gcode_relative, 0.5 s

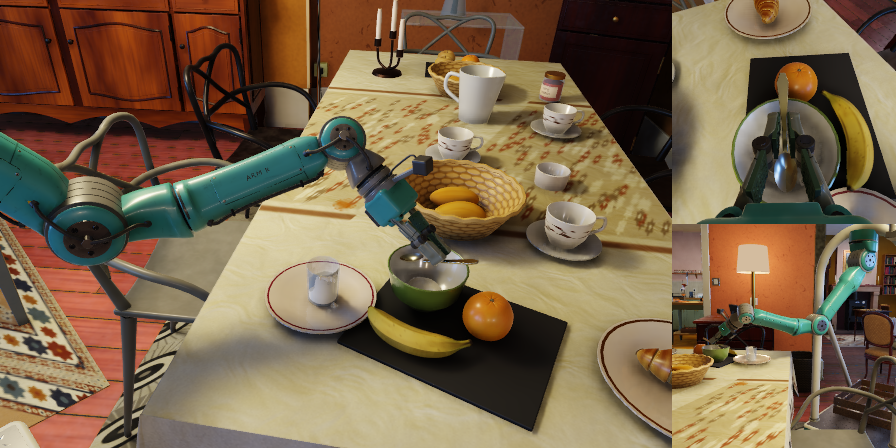R 951 -467 112, 17 -78 -60, -98 -21 0, 8. Camera 347 -816 595, 61 58 -54, 70 -72 2

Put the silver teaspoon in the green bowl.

G91 G1 X0.2 Y-0.2 Z-32.8 A-4.4 B-0.9 C-0.2 S0.0
